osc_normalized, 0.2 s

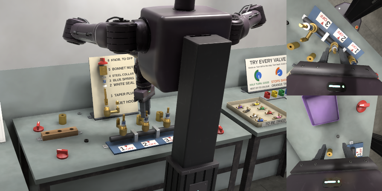R 364 -258 156, 0 0 -100, -100 10 0, 54. L 268 7 132, -10 -8 -99, -59 81 0, 33. Base. Camera -1121 741 896, 82 -42 -40, -43 -90 6

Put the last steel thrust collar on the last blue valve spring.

[-0.001, -0.002, 0.000, 0.000, 0.000, 0.000, 0.02, 0.119, 0.087, 0.038, -0.020, 0.031, 0.206, 0.33, 0.000, 0.000, 0.000]
